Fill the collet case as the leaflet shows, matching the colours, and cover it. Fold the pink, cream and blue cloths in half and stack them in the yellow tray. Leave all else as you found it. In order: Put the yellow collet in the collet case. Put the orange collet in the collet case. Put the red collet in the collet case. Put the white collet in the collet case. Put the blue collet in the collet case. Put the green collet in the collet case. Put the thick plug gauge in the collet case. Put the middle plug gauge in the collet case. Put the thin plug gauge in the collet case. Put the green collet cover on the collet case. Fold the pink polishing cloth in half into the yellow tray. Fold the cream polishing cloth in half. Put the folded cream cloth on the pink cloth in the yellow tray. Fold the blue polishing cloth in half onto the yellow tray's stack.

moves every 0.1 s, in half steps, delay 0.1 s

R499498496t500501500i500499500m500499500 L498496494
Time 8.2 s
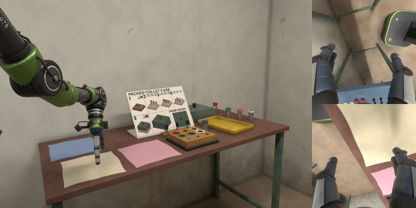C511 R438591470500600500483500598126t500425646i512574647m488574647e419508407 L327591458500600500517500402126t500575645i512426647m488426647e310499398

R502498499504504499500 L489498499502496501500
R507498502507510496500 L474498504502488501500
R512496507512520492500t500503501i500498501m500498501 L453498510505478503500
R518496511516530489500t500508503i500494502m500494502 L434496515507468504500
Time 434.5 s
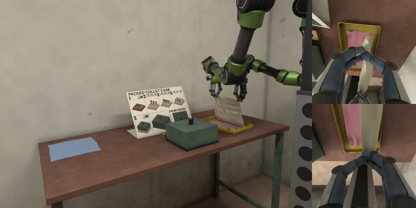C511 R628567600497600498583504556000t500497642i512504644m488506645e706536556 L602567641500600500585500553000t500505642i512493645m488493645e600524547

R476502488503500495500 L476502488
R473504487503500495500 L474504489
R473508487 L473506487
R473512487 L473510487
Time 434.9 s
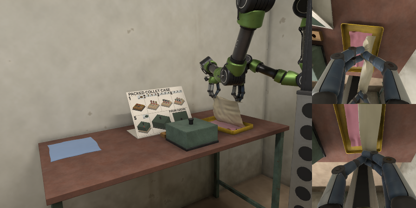C511 R624567599499600500583501556000t500497642i512504644m488506645e704536558 L599567640500600500585500553000t500505642i512493645m488493645e599525546

R473516485 L473516487
R473522485 L473522485
R472528483 L472528483
R472532483 L472532481
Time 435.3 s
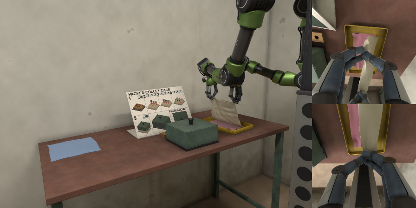C511 R620570597500600500583500556000t500497642i512504644m488506645e703536560 L594570638500600500585500553000t500505642i512493645m488493645e597525545

R473536481 L472536481
R473538479 L472538481
R471540479 L472538481
R471540479 L473540479
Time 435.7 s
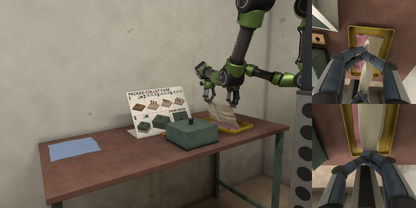C511 R615575595501600500583499556000t500497642i512504644m488506645e702536561 L589575635500600500585500553000t500505642i512493645m488493645e596526542

R473540481 L473540481
R476538482 L476540482
R481536485 L478536483
R483532486 L483530486
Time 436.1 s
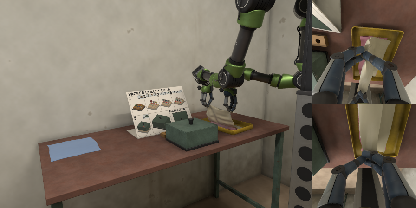C511 R610582592501600500583499556000t500497642i512504644m488506645e701536561 L585582633500600500585500553000t500505642i512493645m488493645e595527540

R489524491 L488522489
R491516492 L491516492
hold
R499504496
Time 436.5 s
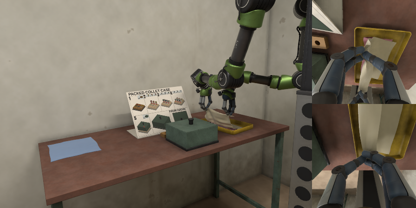C511 R608587590501600500583499556000t500497642i512504644m488506645e700536562 L582587631500600500585500553000t500505642i512493645m488493645e594528539

hold
hold
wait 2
R500500500500498500500 L499500498
L499500496
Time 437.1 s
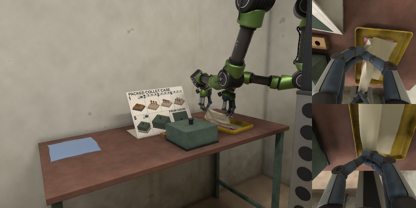C511 R608587590500600500583500556000t500497642i512504644m488506645e700536562 L582587631500600500585500553000t500505642i512493645m488493645e594528539

R499502498501496502500 L494502493500496500500
R499502496501494502500 L489502491500494500500
R499504496500492500500 L486504487500492500500
R497504497500492500500 L483504486502492499500
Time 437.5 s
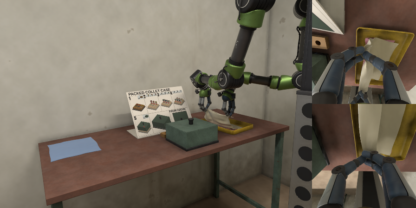C511 R608588590500600500581500558000t500497642i512504644m488506645e700536562 L581588630500600500583500555000t500505642i512493645m488493645e594528538

R497504497500492500500 L483504484502492499500
R497504497500492500500 L483502486500492500500
R497502497500492500500 L483502486500492500500
R497502497500492500500 L484502488500492500500
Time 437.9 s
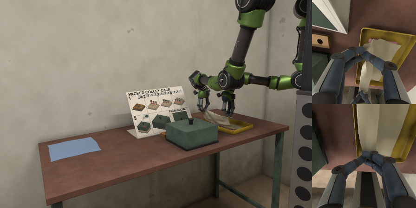C511 R607588590500600500579500562000t500497642i512504644m488506645e699536563 L578588628500600500581500559000t500505642i512493645m488493645e594529536

R499502496500492500500 L486504487500492500500
R499502496500494500500 L488502489
R499502498500496500500 L491502490500496500500
R499502498500496500500 L492500494500496500500
